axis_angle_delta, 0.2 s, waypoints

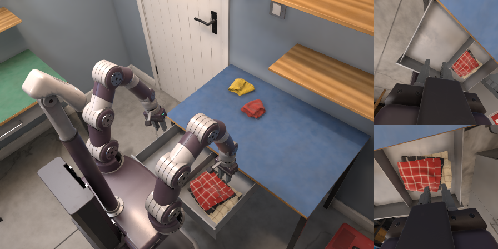R 399 -181 812, -8 1 -100, -1 -100 -1, 30. L 366 206 894, 8 -12 -99, 42 -90 14, 30. Base. Camera -162 -658 2066, 41 51 -76, 71 -70 -9

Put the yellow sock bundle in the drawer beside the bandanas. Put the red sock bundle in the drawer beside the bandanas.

right position: -0.2 -0.1 0.1; rotation: 0.23 -0.96 0.17 0.1
left position: -0.2 -0.1 0.1
base: 0.8 0.2 0.0
